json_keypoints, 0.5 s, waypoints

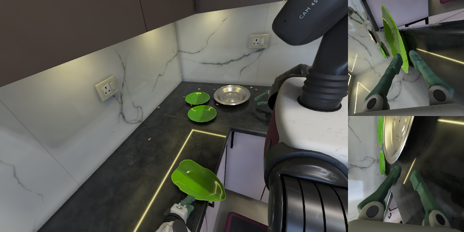R 147 -630 46, 86 9 -51, -51 -6 -86, 24. L 318 135 45, 1 -82 -57, -1 57 -82, 18. Camera 163 363 642, 45 -68 -58, -88 -45 -15
{"right": {"points": [43.9, -640.9, 107.1, 157.7, -629.1, 64.8, 135.5, -631.8, 27.0]}, "left": {"points": [316.6, 232.8, 113.6, 317.8, 145.5, 29.1, 318.3, 123.7, 60.1]}}

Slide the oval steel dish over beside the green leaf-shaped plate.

{"right": {"points": [89.9, -664.3, 93.8, 205.3, -685.5, 60.7, 186.2, -682.3, 21.2]}, "left": {"points": [316.5, 232.7, 113.7, 317.7, 145.4, 29.2, 318.2, 123.6, 60.3]}}
